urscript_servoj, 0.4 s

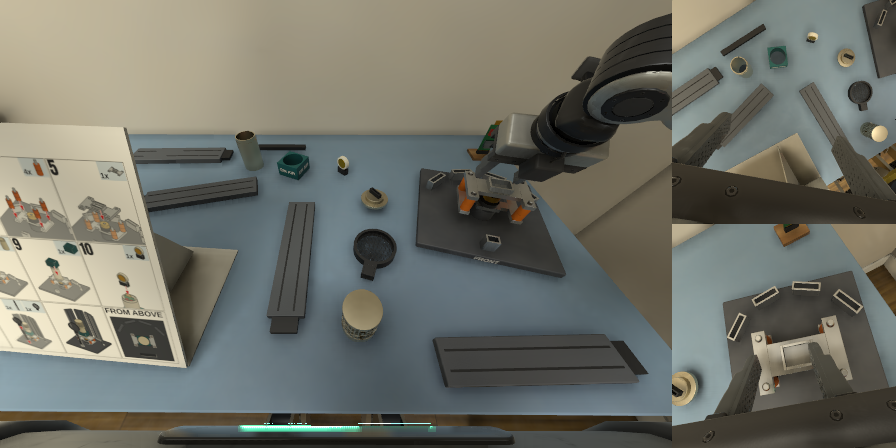R joints 112 69 -103 128 71 -83 75, 437 -287 121, 49 -13 -86, -27 -96 -1, 52. L joints 135 38 -98 75 121 -103 -3, 464 197 361, 18 -18 -97, -71 -70 0, 110. Torso joints 294. Base. Head 0 50. Camera 117 0 363, 64 0 -77, 0 -100 0
servoj([1.9533, 1.2109, -1.7947, 2.2383, 1.2427, -1.4433, 1.3137]) # right
rq_move(134) # right
servoj([2.3550, 0.6594, -1.7163, 1.3030, 2.1171, -1.7895, -0.0563]) # left
rq_move(0) # left
set_torso([0.294])
set_base([0.000, 0.000, 0.0000])
set_head([0.0008, 0.8717])

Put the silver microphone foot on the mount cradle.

servoj([1.9338, 0.8770, -1.7629, 1.9981, 1.5010, -1.4955, 1.3551]) # right
rq_move(59) # right
servoj([2.3547, 0.6589, -1.7163, 1.3021, 2.1172, -1.7896, -0.0565]) # left
set_base([0.000, 0.000, 0.0001])
